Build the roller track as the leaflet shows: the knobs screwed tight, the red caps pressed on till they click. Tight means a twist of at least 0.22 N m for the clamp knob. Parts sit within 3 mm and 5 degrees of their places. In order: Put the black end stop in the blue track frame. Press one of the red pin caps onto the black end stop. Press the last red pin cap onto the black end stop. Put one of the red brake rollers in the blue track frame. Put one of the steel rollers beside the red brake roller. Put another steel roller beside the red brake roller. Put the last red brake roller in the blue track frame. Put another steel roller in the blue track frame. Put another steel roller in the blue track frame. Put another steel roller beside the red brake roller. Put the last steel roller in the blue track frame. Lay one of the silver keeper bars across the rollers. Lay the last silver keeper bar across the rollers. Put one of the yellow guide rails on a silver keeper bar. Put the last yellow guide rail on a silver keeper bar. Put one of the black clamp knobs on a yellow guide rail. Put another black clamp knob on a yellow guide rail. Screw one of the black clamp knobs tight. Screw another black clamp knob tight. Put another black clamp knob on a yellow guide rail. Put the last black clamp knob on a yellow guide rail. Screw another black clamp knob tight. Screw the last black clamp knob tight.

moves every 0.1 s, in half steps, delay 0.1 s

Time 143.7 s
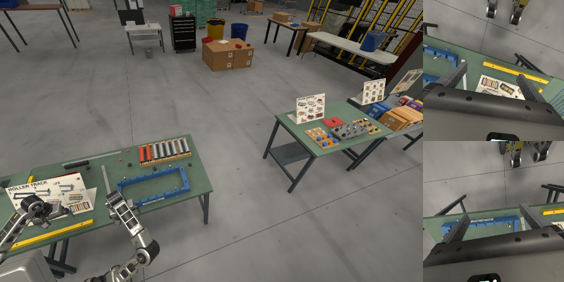C546 R392757347500600500410500456110e434736299 L306753337500600500410500456110e279732279

hold
R500496500 L500496500
R500488500e500488500 L500488500e500488500
R500476500e502474499 L500476500e497474499
R500466500e502464499 L500464500e497462499
R500456500e500458500 L500456500e503460501
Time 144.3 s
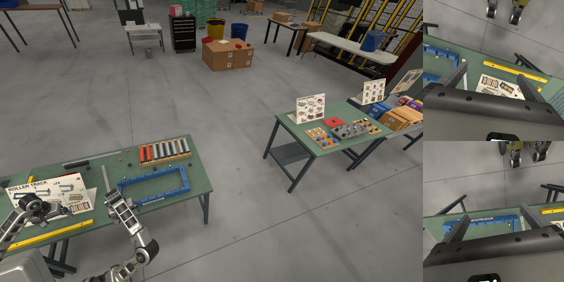C546 R392753347500600500410500456110e434733299 L306749337500600500410500456110e279729279

R500448500e496454500 L500448500e514456498
R500452500e496456500 L500454500e511458500
R500460500e500460500 L500460500e502460499
R500462500e500462500 L500462500e500460500
R500460500e500460500 L500458500e504460498
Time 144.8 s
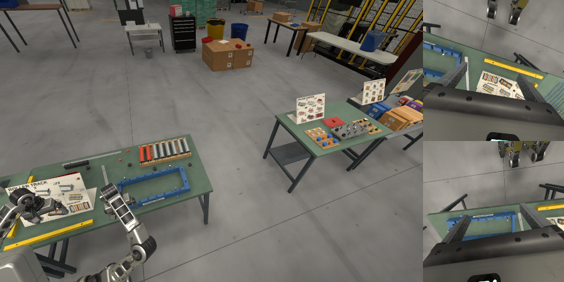C546 R392739347500600500410500456110e434719299 L306735337500600500410500456110e281716279

R500462500e500462500 L500462500e498462501
R500462500e500462500 L500462500e498462501
R500460500e500460500 L501462502e502460499
R500460500e500460500 L500460500e500460500
R500462500e500462500 L500460500e498462501
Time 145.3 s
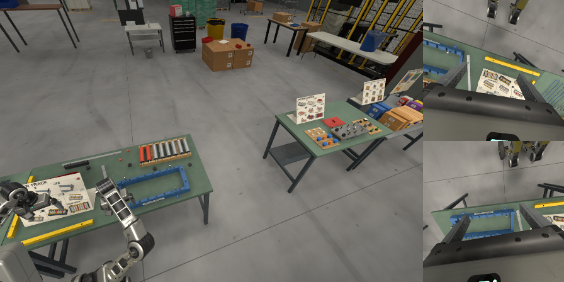C546 R392729346500600500410500456110e434710299 L306725337500600500410500456110e281707279

R500462500e500462500 L500460500e500460500
R500462500e500460500 L500462500e498460501
R500460500e500460500 L500460500e500460500
R500460500e500460500 L500462500e498460501
R500466500e503464501 L500466500e490464502
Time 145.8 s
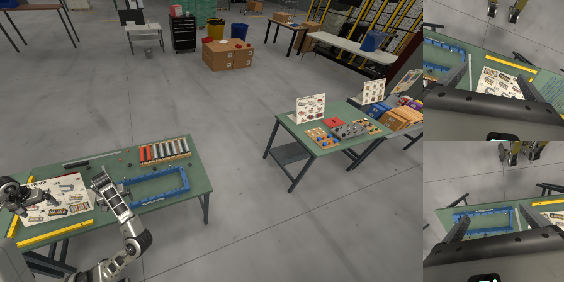C546 R392716346500600500410500456110e434696299 L306713337500600500410500456110e281693279

R500478500e507470501 L500478500e483466501
L500490500
R500498500 L500498500
hold
hold
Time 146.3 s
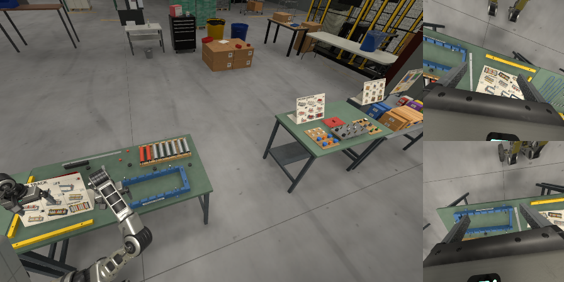C546 R392714347500600500410500456110e435693299 L306710337500600500410500456110e278689279

hold
hold
R501500502501500502500
R503504503500502504500
R505508502501502508500
R506512504501504513500
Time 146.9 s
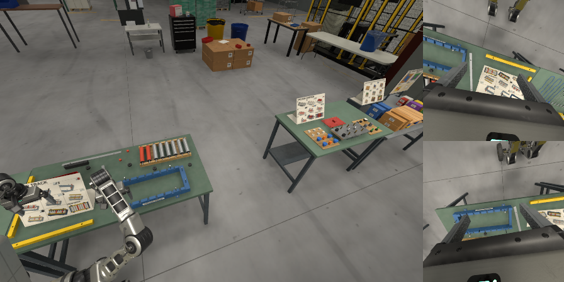C546 R392714347498600500410498456110e435693300 L306710337500600500410500456110e279689279

R507516506501504517500
R506520508503504521500e529532496
R504524509502506523500
R498526510502504525500
R492528512502504530500e534556507
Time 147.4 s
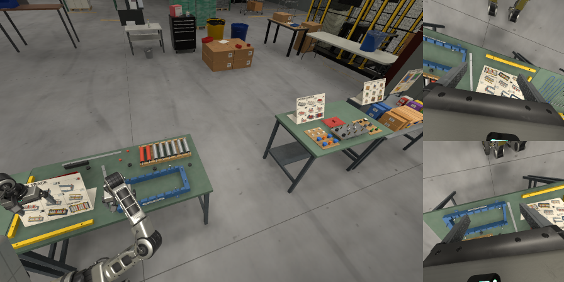C546 R393721349476597503411480460110e445705300 L306710337500600500410500456110e278689279

R485530511499504533500e532562508
R476530510500500535500e529572516
R464528512499498538500e523576523
R452526510497498538500e517580528
R444522507497496538500e507584536
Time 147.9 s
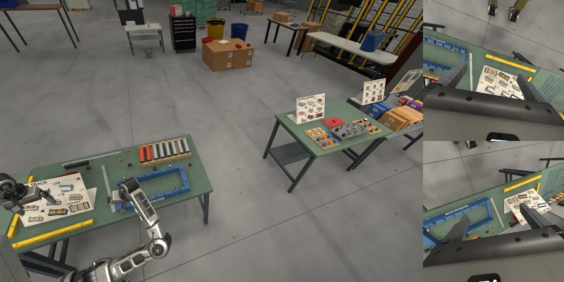C546 R385729352445583502423450461110e452725305 L306710337500600500410500456110e278689279

R441522504493494534500e499584542
R442524502492496526500e489572549
R448526501491496515500e479564546
R451528498489492505500e473546549 Le499498498
R451528493491488500500e469532549
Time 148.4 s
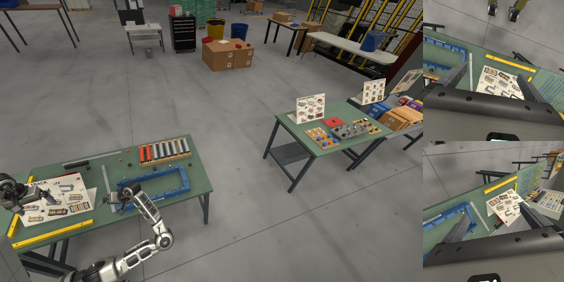C546 R370735353429570493437432463110e448744317 L306710337500600500410500456110e278689279

R444528487496482495500e466522552
R443528484499478492500e464510548
R445524478502476490500e460502548
R448522475503474488500e457494547
R449520474506474484500e458484543
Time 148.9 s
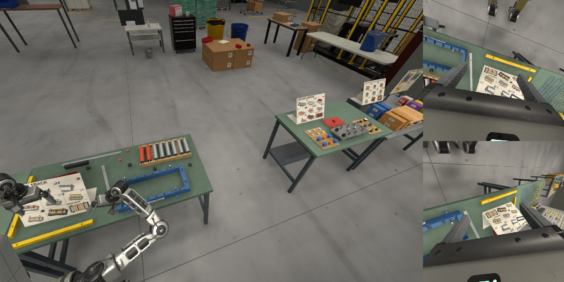C546 R356742348437575480440436452110e439747329 L306710337500600500410500456110e279689279

R451518473510476483500e458474538 Le498500501
R457518471511478480500e458470534
R465516474513480479500e456464530
R468514477513480479500e460456524
R473514479514482477500e459452520
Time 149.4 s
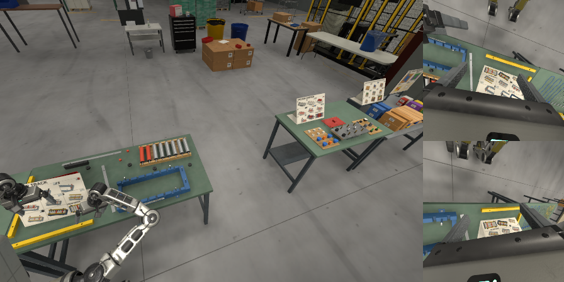C546 R343748340460588476443455431110e425737340 L306710337500600500410500456110e278689279

R482514484516486476500e465456515
R488514488516488478500e469456509
R492512491516490478500e473450503
R495510493515492480500e474454500
R498506496513494481500e478460499
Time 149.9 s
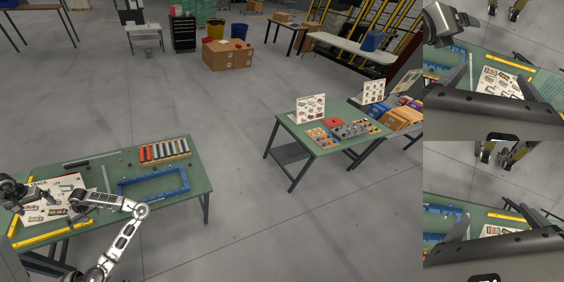C546 R340751337483598487444479420110e416724343 L306710337500600500410500456110e279689279

R502506499514494483500e481462495
R504504500513496485500e484466494
R505502502511498486500e487472495
R503502503508500488500
R503502503505500491500e491482495
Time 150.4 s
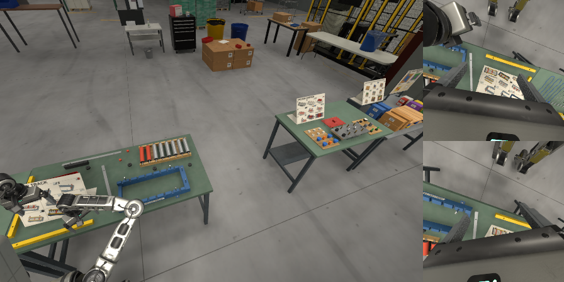C546 R341752337498600498444497417110e412716342 L306710337500600500410500456110e279689279

R503502501505498496500
R502500499
R500500500502500499500
hold
R500500500
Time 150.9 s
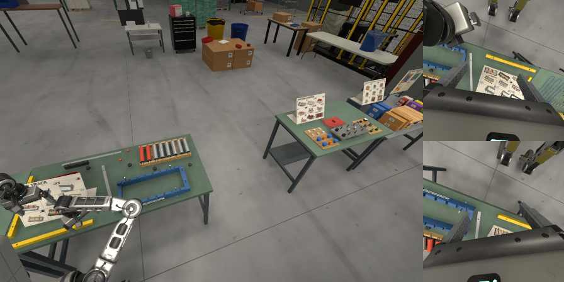C546 R341752337500600500445500417110e411714341 L306710337500600500410500456110e279689279

hold
R508500503500506500500
R526502510500520500500
R547504518500534500500
R569506527498550501500e563518475
R582506532498562501500
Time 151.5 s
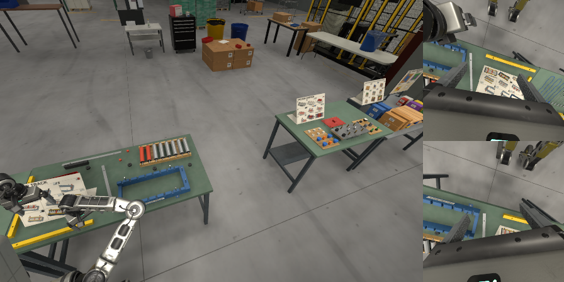C546 R349753340500600500430500429110e421717338 L306710337500600500410500456110e278689279

R587506534500564500500
R582508532499560498500
R567506528499550498500
R548502520501536497500
R524502509501518497500
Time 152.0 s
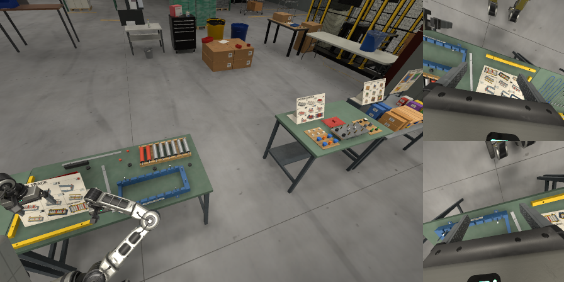C546 R368755348499600499404499473110e434725331 L306710337500600500410500456110e278689279

R505500502500504500500
hold
hold
B500500499
B500500493
B500500483
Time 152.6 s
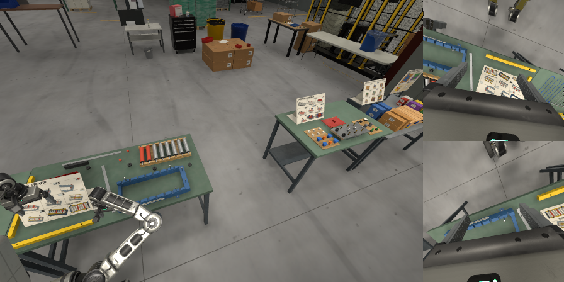C546 R372755349500600499402500481110e436726329 L306710337500600500410500456110e279689280

B500500472
L503500501 B500500462
R502500499 B500500453
B500500445
R502500499 B500500438
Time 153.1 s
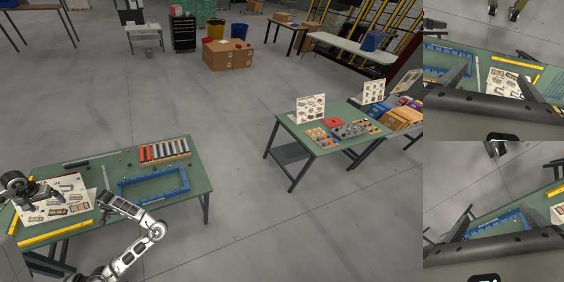C546 R386755344500600499400500494110e449726312 L320710341500600500405500469110e286689289

B500500432
L502500499 B500500428
B500500425
B500500423
B500500422
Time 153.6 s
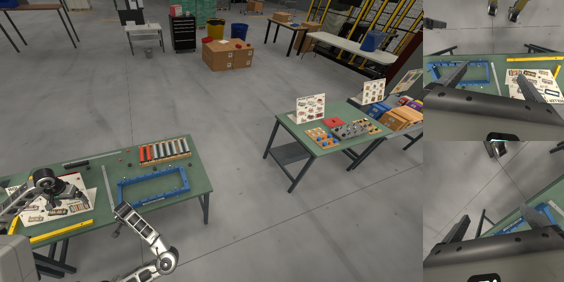C546 R410755330500600500402500519110e462726287 L345710343500600500400500493110e297689300

B500500424
B500500427
R500500500 B500500431
B500500436
B500500443
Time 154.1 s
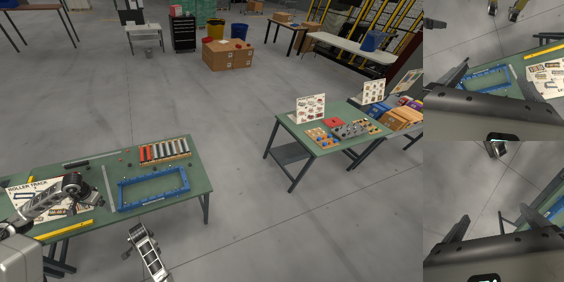C546 R433755304499600500412500548110e470726244 L376710337500600500403500524110e319689311

B500500451
B500500461
L498500501 B500500470
R499500503 B500500480
B500500490
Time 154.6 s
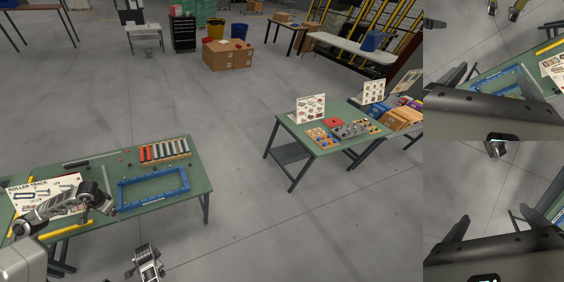C546 R442755288499600500421500562110e468726226 L390710330500600500408500539110e329689313

L499500503
R498500501
L498500501
hold
hold
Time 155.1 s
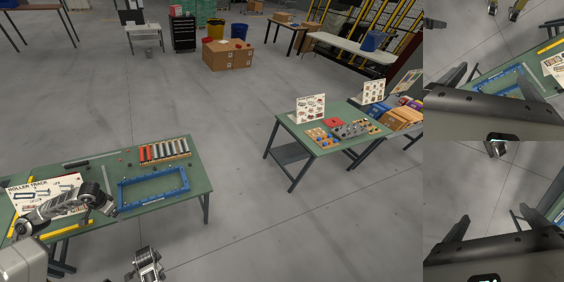C546 R442755287499600500422500562110e468726225 L391710330500600500408500540110e329689314

L500500500
B503500497
B508500490
B516500481
B524499472
B532499464
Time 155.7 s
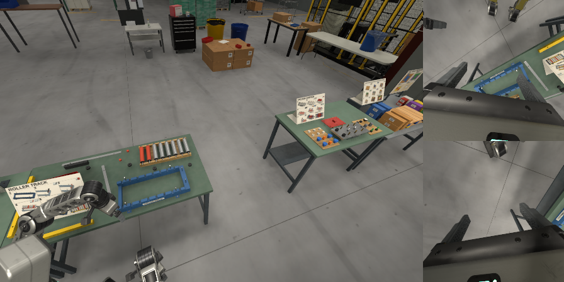C546 R445755287500600500424500565110e469726225 L394710331500600500410500543110e332689317

B539499456
R502500499 L503502501 B545498448
B550497442
L504500498 B555497436
R502502499 B559496431
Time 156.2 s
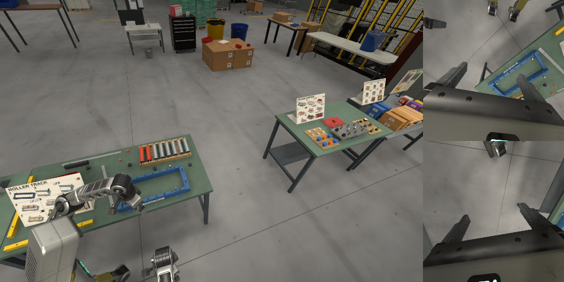C546 R465755287500600500439500579110e476726220 L424710341500600500420500561110e365689342

B562496427
B565495424
B567495422
B568495421
B568495421
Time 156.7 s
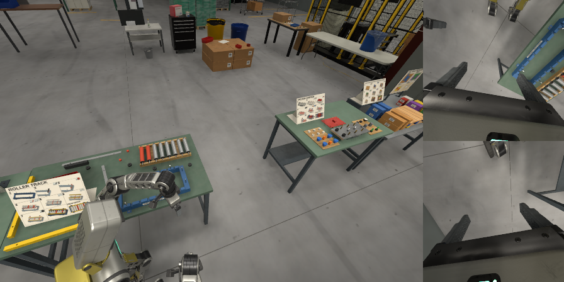C546 R491755280500600500464500593110e483726212 L468710343500600500441500581110e412689361

B567495422
L501500497 B565495424
B563496426
B560496430
B555497436
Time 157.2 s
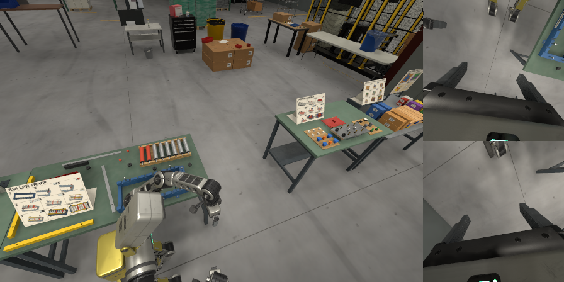C546 R515755265500600500493500600110e488726202 L512710331500600500468500595110e463689365

B550497442
B545498448
L498500501 B539498454
B532499462
R498498501 B524499471
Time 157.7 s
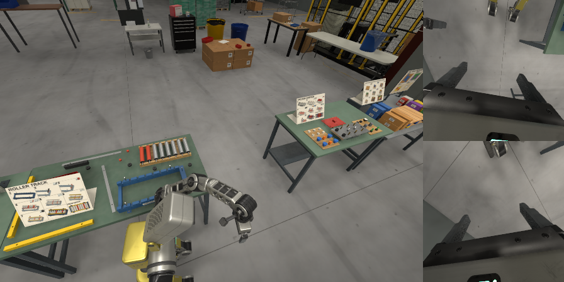C546 R529755250499600500514500599110e489726196 L539710316500600500488500599110e496689360

B517500480
B510500489
R501500502 L499498503
hold
R498500501
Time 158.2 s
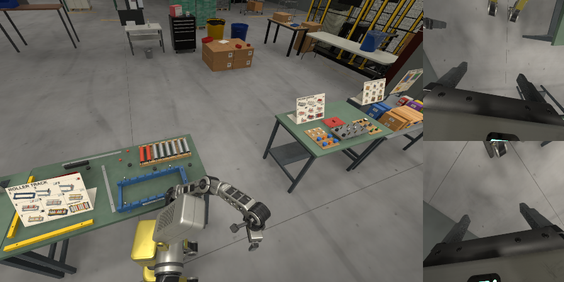C546 R532755246500600500519500598110e489726194 L546710312500600500493500600110e502689359

hold
hold
hold
hold
hold
B503500502
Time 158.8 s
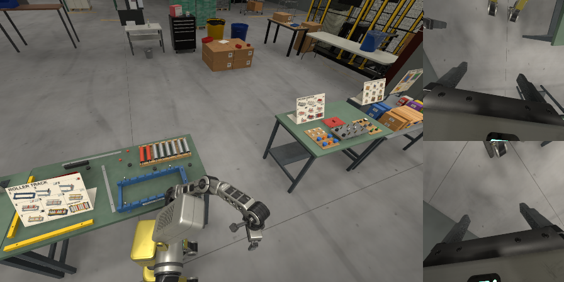C546 R532755246500600500519500598110e489726194 L546710312500600500493500600110e502689359

B507500505
B512500508
B516500511
B520500513
B523500516
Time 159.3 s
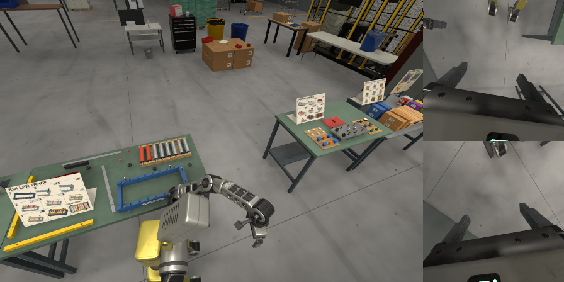C546 R541755250500600500515500599110e501726196 L553710316500600500490500599110e508689361

B527501519
B532501521
B536501524
B539501527
B542501529
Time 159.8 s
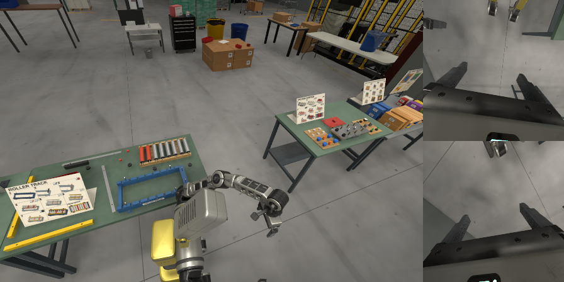C546 R562755259500600500508500600110e522726202 L568710326500600500482500598110e519689367

R501500502 B545501531
L501500502 B548501533
B552502535
B555502537
B558502539
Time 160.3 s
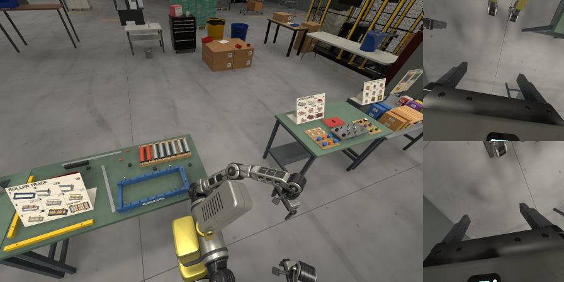C546 R599755281500600500493500600110e571726220 L595710348500600500468500595110e542689382

B560502541
B562503542
B564503544
B566503545
R501500502 B568502546
